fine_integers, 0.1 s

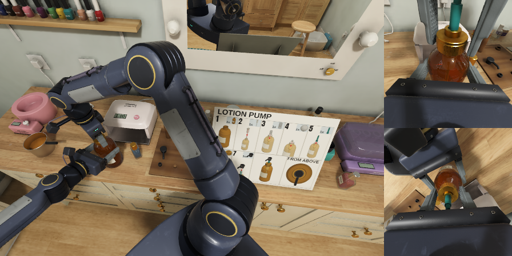R 545 -61 169, 0 -1 -100, 100 9 0, 51. L 549 -67 103, 40 -85 -34, -91 -42 0, 78. Base. Head -42 53. Camera 29 -49 749, 45 -41 -80, -67 -74 0
54527,-6051,16892,21215,23160,-103,5080,54868,-6716,10271,18187,-11619,12817,7841,0,0,0,-7379,9197

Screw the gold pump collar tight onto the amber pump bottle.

54573,-6085,16920,21248,23130,-87,3514,54887,-6735,10269,18193,-11618,12829,7200,-22,4,2,-7372,9195
